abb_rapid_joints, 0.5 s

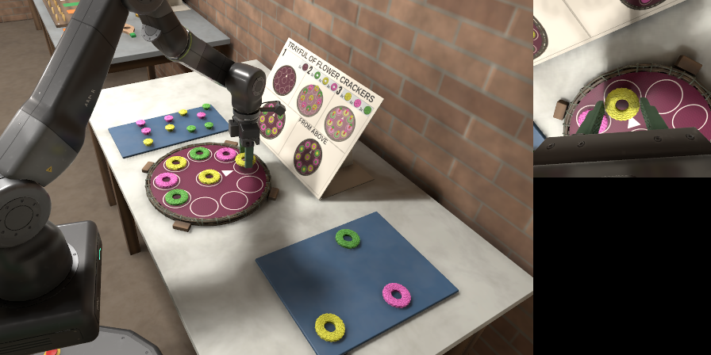R joints -38 55 74 0 51 39, 552 300 50, 0 0 -100, -1 -100 0, 57. Torso joints 465. Base. Camera 331 -606 739, 23 74 -63, 96 -26 4
MoveAbsJ [-37.9,54.5,74.1,0.0,51.3,38.7], vmax, fine, tool0;
g_MoveTo 57.4;
Set_torso [465.4];
Set_base [0.0,0.0,0.0];

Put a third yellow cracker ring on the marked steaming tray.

MoveAbsJ [-37.8,55.7,74.2,0.0,50.0,38.6], vmax, fine, tool0;
g_MoveTo 54.7;
Set_base [0.0,0.1,0.0];
